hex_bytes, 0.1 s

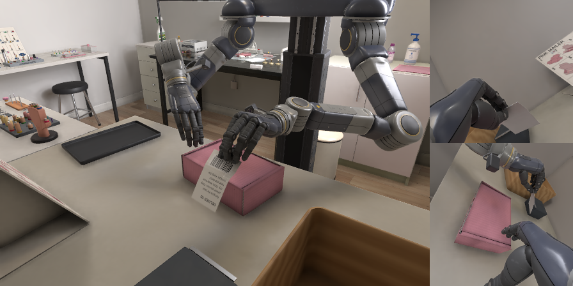R -77 351 771, -2 100 3, 42 4 -91, 96, tips 15 -12 123, 22 106 124, 4 106 126, -13 106 122, -28 105 102. L 17 292 527, -58 57 -58, 40 82 41, 0, tips 15 -41 124, 21 -51 126, 5 -54 125, -13 -47 121, -28 -50 109. Base. Camera 1242, -1 45 89, 100 2 0

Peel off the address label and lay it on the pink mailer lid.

8008008008008008000158008008008008008008008008008008008008008008008B987174D7FE81580BFFF800800800800800800800800800800800800800800800800800800
